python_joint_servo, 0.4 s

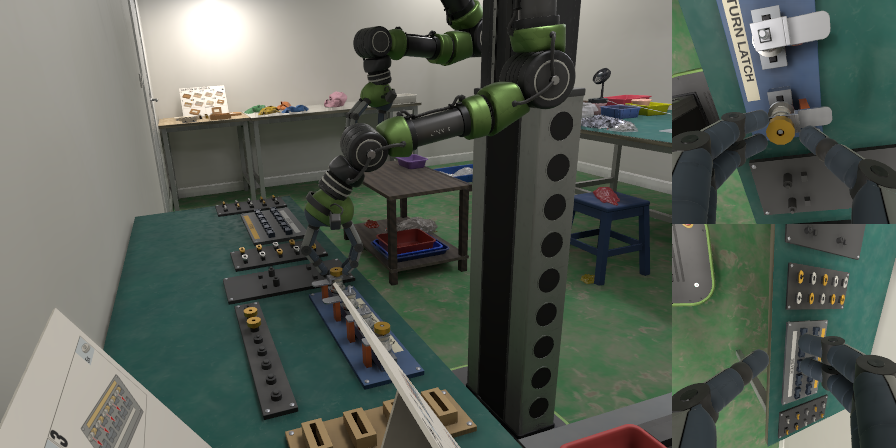R joints -9 -46 143 0 -108 2, 224 -198 249, 47 7 -88, 87 12 48, 26, tips 0 -22 145, 12 21 147, -12 21 147. L joints -8 -11 92 8 -42 168, 434 161 70, -2 0 -100, 96 -28 -2, 26, tips 0 22 145, 12 -21 146, -12 -21 147. Torso joints 830. Base. Camera 707 1006 450, -30 -90 -31, -94 33 -6
right.servo_j([-0.166, -0.803, 2.490, 0.007, -1.886, 0.031])
right.gripper.move(0.026)
right.move_thumb(0.000, -0.022, 0.145)
right.move_index(0.012, 0.021, 0.147)
right.move_middle(-0.012, 0.021, 0.147)
left.servo_j([-0.138, -0.201, 1.605, 0.137, -0.737, 2.932])
left.gripper.move(0.026)
left.move_thumb(0.000, 0.022, 0.145)
left.move_index(0.012, -0.021, 0.146)
left.move_middle(-0.012, -0.021, 0.147)
torso.move(0.830)
base.move(0.000, 0.000, 0.000)

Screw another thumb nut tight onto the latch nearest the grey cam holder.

right.move_index(0.012, 0.020, 0.147)
left.servo_j([-0.144, -0.202, 1.606, 0.115, -0.732, 2.959])
left.gripper.move(0.019)
left.move_thumb(0.000, 0.018, 0.145)
left.move_index(0.012, -0.017, 0.146)
left.move_middle(-0.012, -0.017, 0.147)
